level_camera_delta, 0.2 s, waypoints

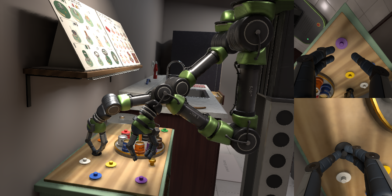R -215 440 1007, 0 100 0, 97 0 -25, 6, tips 0 -12 145, 12 11 147, -12 12 146. L 0 357 785, 0 100 0, -86 0 -51, 37, tips 0 28 146, 12 -26 147, -12 -27 147. Base. Camera 477, 1 18 98, 100 -5 0

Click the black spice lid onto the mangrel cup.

R508479508500500500494t500510496i500493497m500492497 L500506501500503500495t500497500i500502500m500502500 B500500500
